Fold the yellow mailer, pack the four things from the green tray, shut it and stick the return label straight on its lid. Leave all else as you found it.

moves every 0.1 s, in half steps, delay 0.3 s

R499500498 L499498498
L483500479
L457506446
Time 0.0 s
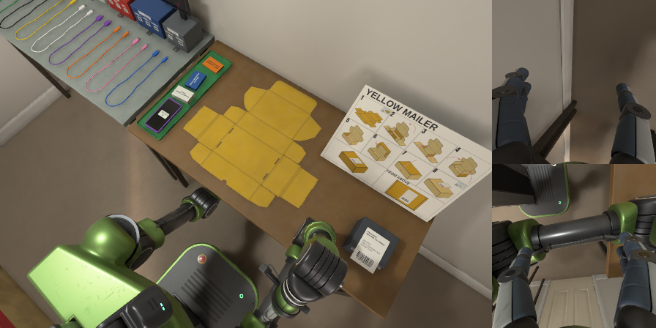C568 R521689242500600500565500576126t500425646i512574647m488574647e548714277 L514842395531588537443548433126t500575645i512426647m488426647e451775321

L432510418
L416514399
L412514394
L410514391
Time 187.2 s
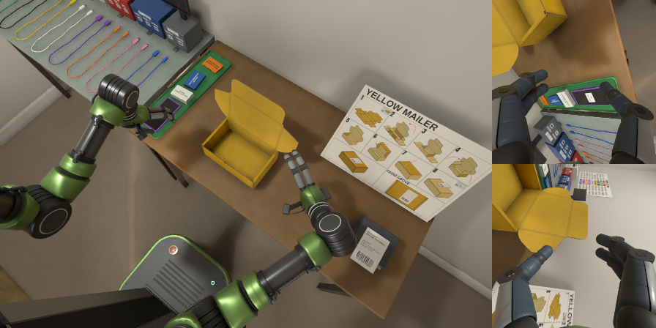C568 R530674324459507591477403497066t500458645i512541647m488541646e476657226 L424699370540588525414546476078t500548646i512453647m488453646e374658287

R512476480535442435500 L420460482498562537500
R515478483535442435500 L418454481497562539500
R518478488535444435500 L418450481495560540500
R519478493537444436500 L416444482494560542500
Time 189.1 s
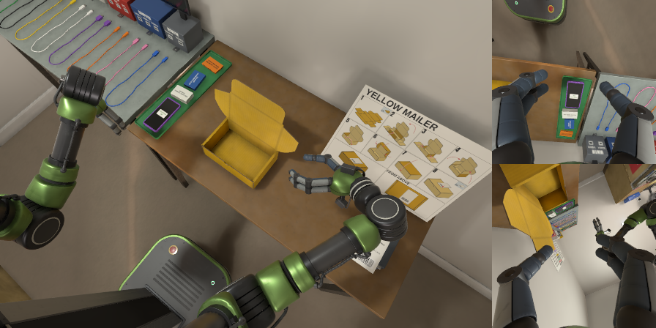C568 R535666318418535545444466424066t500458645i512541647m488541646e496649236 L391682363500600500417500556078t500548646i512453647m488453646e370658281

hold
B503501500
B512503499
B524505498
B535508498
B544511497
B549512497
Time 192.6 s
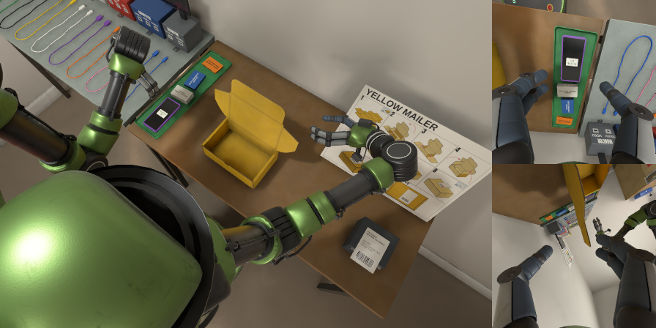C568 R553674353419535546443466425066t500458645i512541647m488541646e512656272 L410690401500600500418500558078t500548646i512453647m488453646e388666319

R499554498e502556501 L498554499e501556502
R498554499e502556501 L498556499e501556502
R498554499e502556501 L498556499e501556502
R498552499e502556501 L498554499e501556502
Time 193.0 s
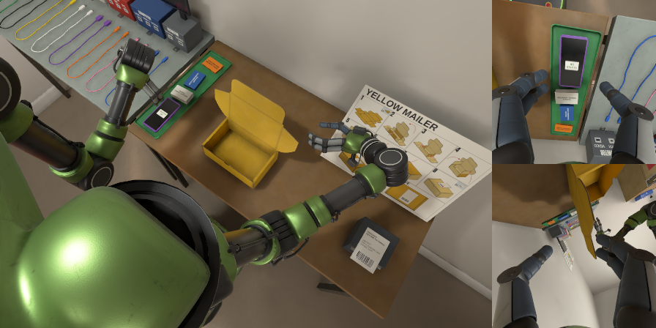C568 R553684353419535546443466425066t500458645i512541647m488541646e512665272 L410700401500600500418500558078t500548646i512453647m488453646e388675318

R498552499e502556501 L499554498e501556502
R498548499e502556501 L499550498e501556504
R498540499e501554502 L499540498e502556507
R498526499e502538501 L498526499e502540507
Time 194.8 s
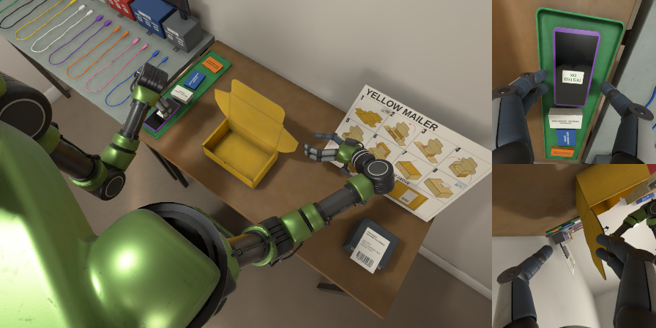C568 R553700353419535546443466425066t500458645i512541647m488541646e512684273 L412724402499600500419500558078t500548646i512453647m488453646e388693319

L498520499
hold
hold
hold
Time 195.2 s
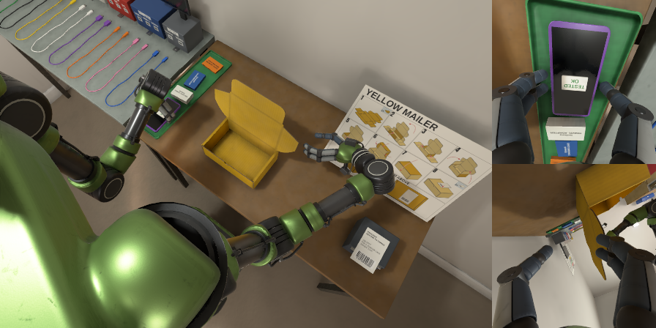C568 R553700353419535546443466425066t500458645i512541647m488541646e512684273 L412731402500600500419500559078t500548646i512453647m488453646e387693317

Lt500496500i500504500m500504500
Lt500489500i500512500m500512500
Lt500488500
Lt500498500i500502500m500501500
Lt500493499i500505500m500505500
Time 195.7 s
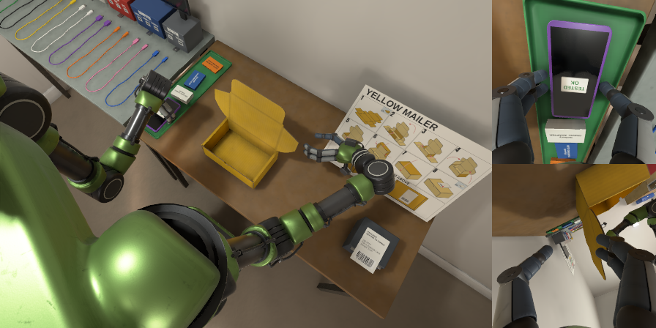C568 R553701353419535546443466425066t500458645i512541647m488541646e513684273 L412731402500600500419500559078t500548646i512453646m488453646e387693317

Lt500486498i500510499m500510499
Lt500483498i500512499m500512499
Lt500482498i500515499m500515499
Lt500482498
hold
L499500498
L501476496499502502500
L511448491498508501500
L536426477495522503500
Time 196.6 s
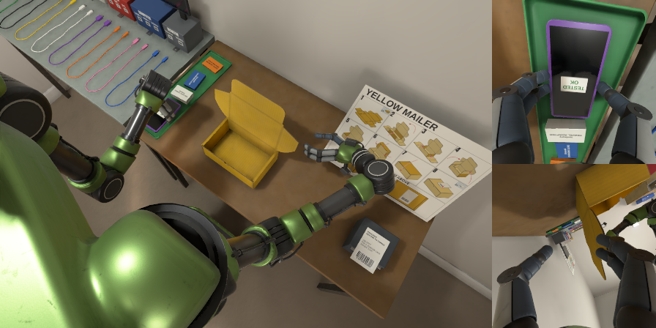C568 R553701353419535546443466425066t500458645i512541647m488541646e513684273 L413731402501600500419501559069t500543645i512457646m488457646e387693317

L562422457492538506500
L587428443490554506500
L603436436488564505500
L612442434488572505500
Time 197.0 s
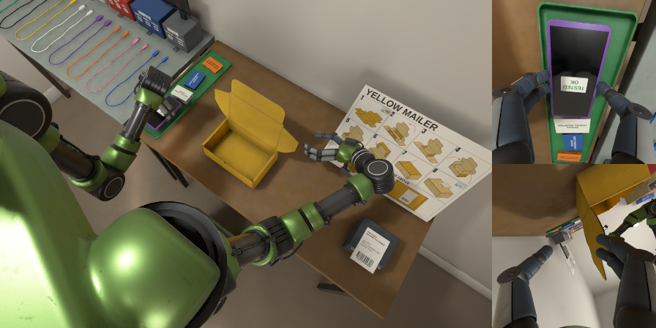C568 R553700353419535546443466425066t500458645i512541647m488541646e512684273 L417723400499600498425501566068t500543645i512457646m488458646e388693319

L619446432491576504500
L621452432493580502500
L623458431494582500500
L624466429496582501500
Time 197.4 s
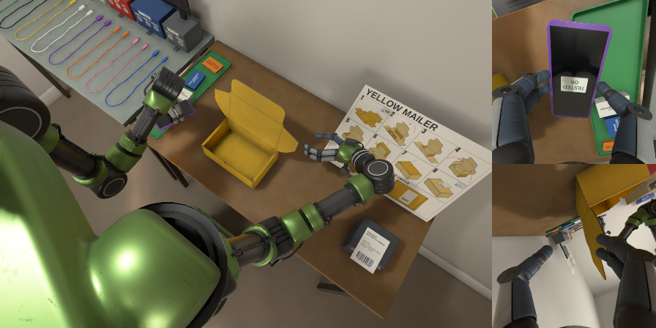C568 R553701353419535546443466425066t500458645i512541647m488541646e512684273 L434713389493600494454502589068t500543645i512457646m488458646e390693322

L626472430498580499500
L626480428501580496500
L626488428502576494500
L625498425502572492500
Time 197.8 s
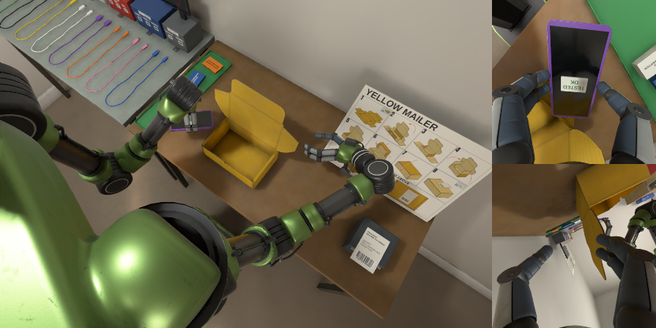C568 R553700353419535546443466425066t500458645i512541647m488541646e512684273 L451708380490599495491504599068t500543645i512457646m488458646e394693324

L623510425501568490500
L621526426499562487500
L613542430498554485500
L591556445496542484500
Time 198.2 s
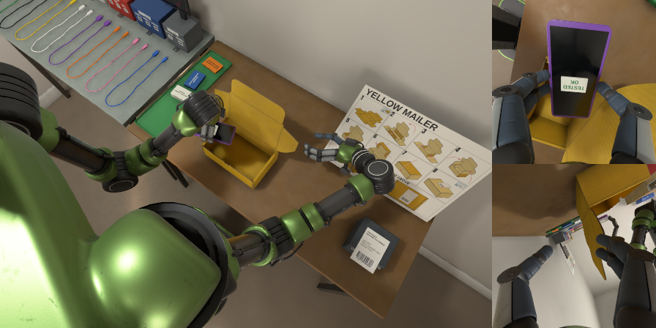C568 R553701353419535546443466425066t500458645i512541647m488541646e512684273 L471707368490600500532503595068t500543645i512457646m488458646e399693324

L564570458496528486500
L536592475
L516610488
L504598495
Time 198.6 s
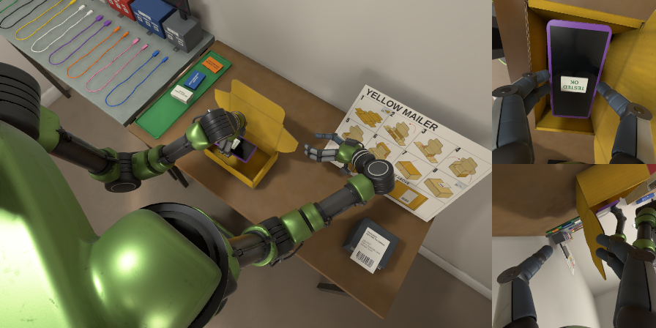C568 R553701353419535546443466425066t500458645i512541647m488541646e512684272 L488713358497600502557500582068t500543645i512457646m488458646e403692324

L499570498
L498536499499500498500
hold
hold
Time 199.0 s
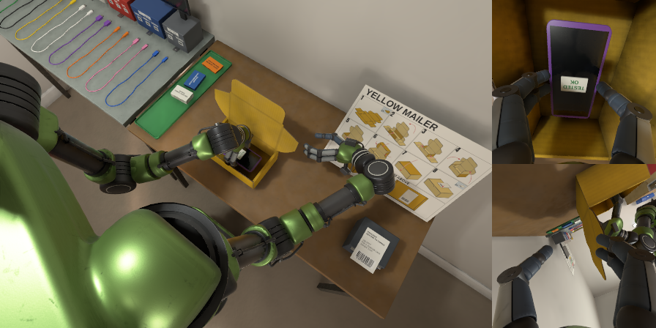C568 R553701353419535546443466425066t500458645i512541647m488541646e512684272 L492730356500600500561500579068t500543645i512457646m488458646e399693322

hold
L498502499t500487499i500511499m500511499
Lt500495500i500504500m500504500
Lt500501500i500499500m500499500
Lt500502500i500498500m500498500
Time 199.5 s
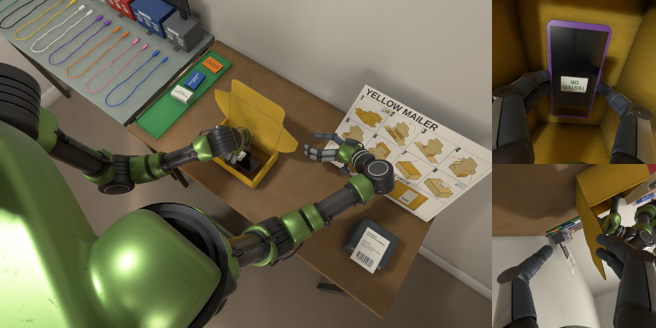C568 R553701353419535546443466425066t500458645i512541647m488541646e512684272 L492732356500600500561500579069t500543645i512457646m488458646e398693322

Lt500503500i500496500m500496500
Lt500503500i500496500m500496500
Li500496500m500496500
Li500496500m500496500
Lt500502499
Lt500503499i500497500m500496500
L498494499
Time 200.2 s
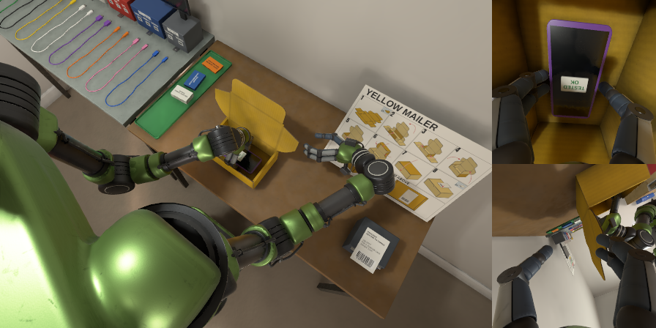C568 R553701353419535546443466425066t500458645i512541647m488541646e512684273 L492732356500600500561500579075t500547645i512454646m488454646e398693322

L498456499i500497501m500497501
L498412499i500498501m500499501
L498376499502504499500i500501500m500502500
L497362497504506499500t500500501i500502500
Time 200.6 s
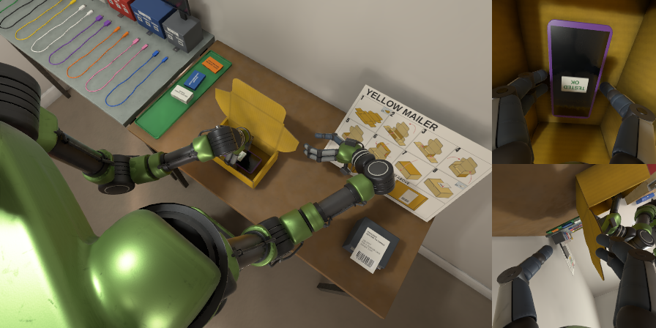C568 R553701353419535546443466425066t500458645i512541647m488541646e512684272 L492731356500600500561500579081t500549645i512451646m488451646e398693322

L495356496507510498500t500499501
L492356498509510496500i500501500
L489356501510510494500
L486356504510508494500t500499500
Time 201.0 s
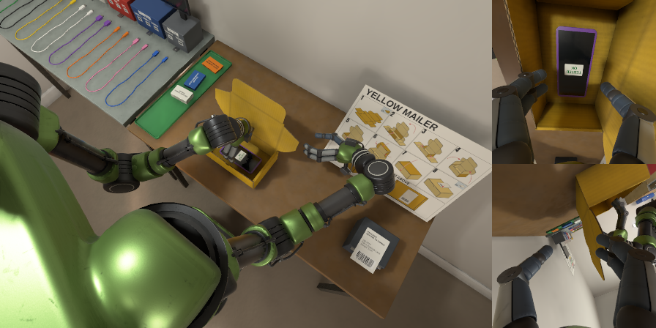C568 R553701353419535546443466425066t500458645i512541647m488541646e512684272 L492710356501600502563498578080t500549645i512452647m488452647e404692324

L482358512510504494500
L479360521510500493500
L478366540508492492500
L477374558507484491500
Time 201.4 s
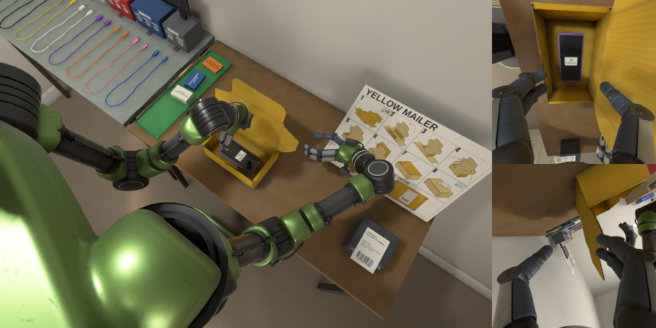C568 R553701353419535546443466425066t500458645i512541647m488541646e512684273 L490688356505600507566491574079t500548645i512452647m488453646e412690325

L477392583503474490500
L475412603500464492500
L473436619498454493500
L470456629495448495500
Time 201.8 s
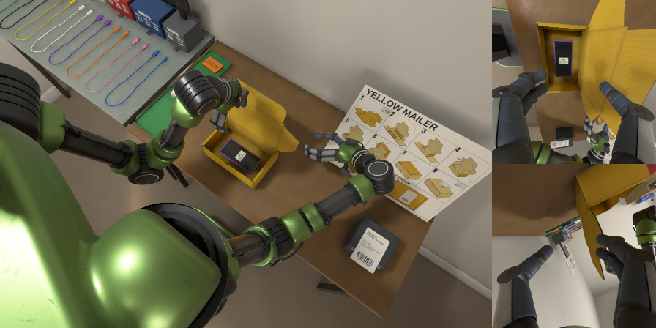C568 R553701353419535546443466425066t500458645i512541647m488541646e512684272 L488669363508599511562486577079t500548645i512452647m488453646e421687328

L466474634493446496500
L459492636490444497500
L453506636490442497500
L448520633490440497500
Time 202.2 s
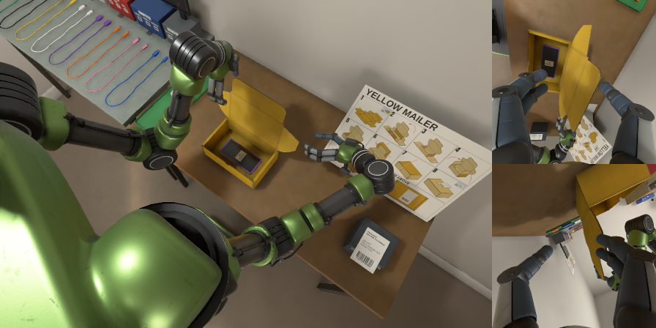C568 R553701353419535546443466425066t500458645i512541647m488541646e512684272 L484659384509599511538486592079t500548645i512452647m488453646e432680342

L441532627490440497500
L436542623490438499500
L432552616490440499500
L430560609490438499500
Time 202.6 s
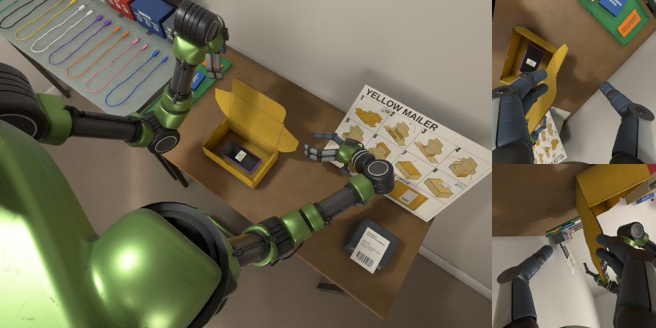C568 R553701353419535546443466425066t500458645i512541647m488541646e512684272 L478661403508599508511491599079t500548645i512452647m488453646e432677350

L426570600490440499500
L426578593490440499500
L424590585492440500500
L425598574491440502500
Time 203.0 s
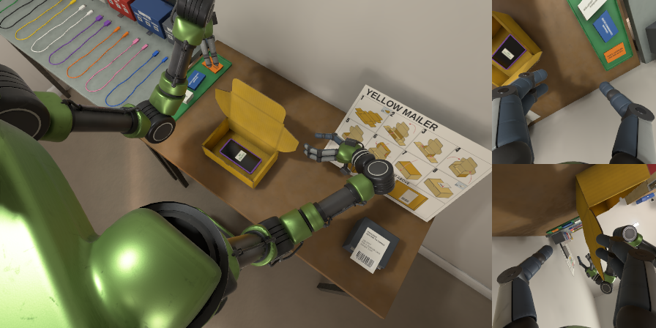C568 R553701353419535546443466425066t500458645i512541647m488541646e512684272 L466670423506600503473498596079t500548645i512452647m488453646e426676360

L428606563493440502500
L433612554495442503500
L438620543496444505500
L445626532498446506500
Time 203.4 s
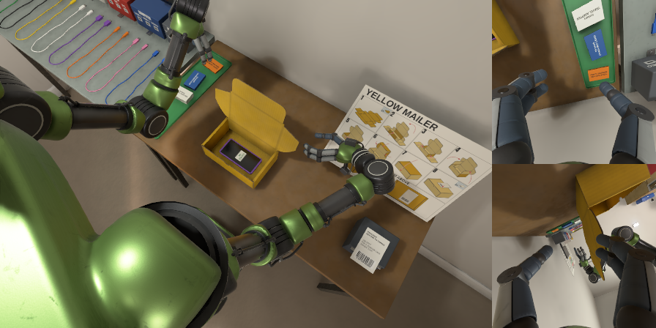C568 R553701353419535546443466425066t500458645i512541647m488541646e512684272 L456683435505600500447503585079t500548645i512452647m488453646e421676363

L453632518500448506500
L463628506502454507500
L475594499502466507500
L486552498
